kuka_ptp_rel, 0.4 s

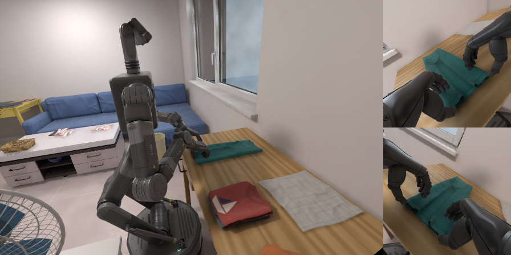R joints -2 32 -49 130 0 -64 48, 273 -40 805, 0 25 -97, 96 28 7, 44, tips 15 17 124, 21 76 126, 4 76 125, -13 77 122, -28 79 109. L joints -2 41 -48 133 2 -61 55, 271 83 805, 1 -25 -97, -97 25 -7, 44, tips 15 -17 125, 21 -76 125, 4 -76 125, -13 -77 122, -28 -78 109. Torso joints 337. Base. Camera 89 -903 1362, 16 91 -39, 98 -21 -7

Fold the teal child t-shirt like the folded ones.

R: PTP_REL {A1 0.25, A2 -0.16, A3 0.04, A4 -0.33, A5 0.20, A6 0.07, A7 -0.10}
R: GRIP(43.3)
L: PTP_REL {A1 0.25, A2 -0.01, A3 0.08, A4 -0.35, A5 0.32, A6 0.21, A7 -0.11}
L: GRIP(44.1)
